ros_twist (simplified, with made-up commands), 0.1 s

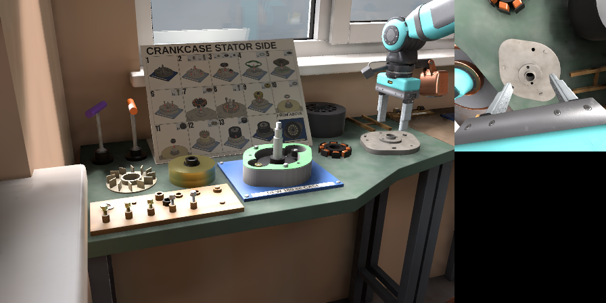R 332 -422 66, 0 0 -100, 45 -89 0, 76. Base. Camera 611 690 396, 14 -92 -36, -99 -14 -1

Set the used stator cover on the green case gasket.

twist: {linear: {x: -0.005, y: 0.005, z: -0.121}, angular: {x: -0.01, y: -0.02, z: 0.00}}
gripper: {position: 0.076}
cmd_vel: {linear: {x: 0.000, y: 0.000}, angular: {z: 0.00}}
